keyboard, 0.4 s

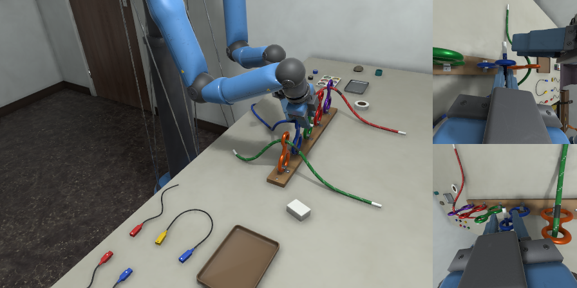R 248 522 875, 36 85 38, -45 51 -73, 33. L 210 543 929, 17 68 -72, -58 -52 -63, 8. Base. Camera 1442, -4 56 83, 100 6 0

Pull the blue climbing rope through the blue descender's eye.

L> x8
